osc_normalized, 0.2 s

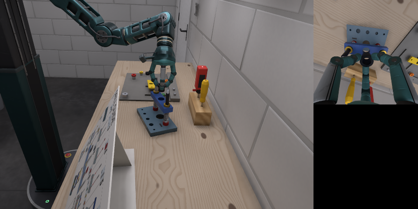R 569 -220 182, -1 0 -100, 8 100 0, 29, tips 0 -21 152, 21 12 152, -20 11 153. Base. Camera 499 -1008 547, 6 86 -51, 100 -4 4

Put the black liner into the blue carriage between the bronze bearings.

[0.006, 0.000, -0.084, 0.006, 0.000, -0.013, 0.81, 0.000, 0.000, 0.000, 0.000, 0.000, 0.000, 0.000, 0.000, 0.000, 0.000, 0.000, 0.000]
